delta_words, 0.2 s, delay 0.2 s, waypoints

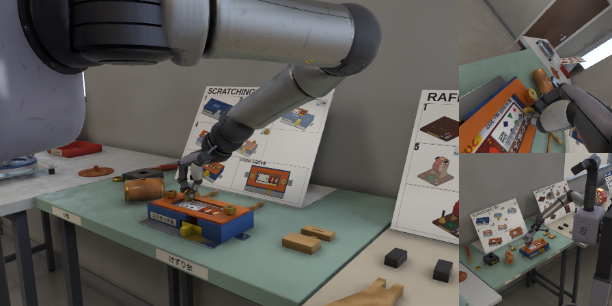R -91 261 831, -12 99 10, -76 -16 63, 0, tips 13 35 104, 16 45 105, 5 42 104, -8 36 47. Base. Camera 315, 0 20 98, 100 2 0

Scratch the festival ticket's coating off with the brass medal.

R right 22 near 25 cw 1 open 1t503528484i500485493m498482487r500499501 B500500499
